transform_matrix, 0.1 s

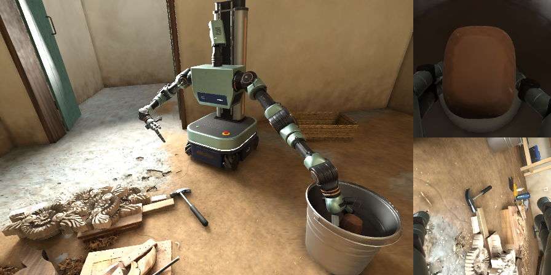R 390 -236 258, 19 90 -40, 43 29 86, 126, tips 0 -75 146, 12 74 147, -12 74 147. L 446 828 137, 10 50 -86, 97 -23 -2, 72, tips 0 44 145, 12 -45 147, -12 -46 146. Camera 1156 739 805, -71 -55 -44, -59 80 -5
right matrix: -0.883 0.429 0.190 0.390 0.333 0.286 0.899 -0.236 0.332 0.857 -0.395 0.258; gripper: 0.126; thumb: 0.000 -0.075 0.146; index: 0.012 0.074 0.147; middle: -0.012 0.074 0.147
left matrix: 0.205 0.973 0.104 0.446 0.836 -0.229 0.498 0.828 0.508 -0.015 -0.861 0.137; gripper: 0.072; thumb: 0.000 0.044 0.145; index: 0.012 -0.045 0.147; middle: -0.012 -0.046 0.146

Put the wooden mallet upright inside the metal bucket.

right matrix: -0.883 0.430 0.190 0.390 0.332 0.285 0.899 -0.236 0.332 0.857 -0.394 0.258
left matrix: 0.205 0.973 0.103 0.446 0.837 -0.229 0.498 0.828 0.508 -0.015 -0.861 0.137; gripper: 0.075; thumb: 0.000 0.046 0.145
